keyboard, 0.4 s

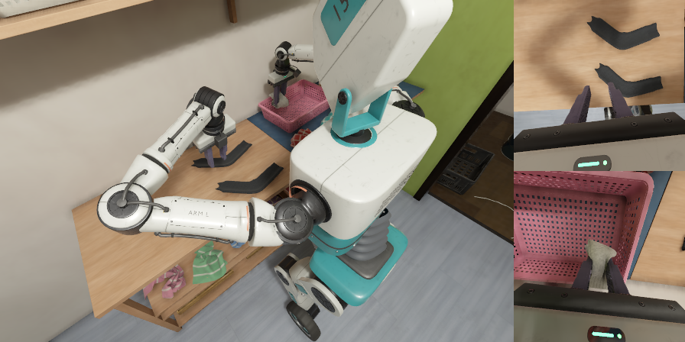R 56 663 1056, -9 99 12, -80 0 -60, 27. L -186 550 547, -17 97 19, 75 0 66, 40. Base. Camera 773, -7 75 66, 100 9 0

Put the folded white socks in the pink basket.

R> f42 x1
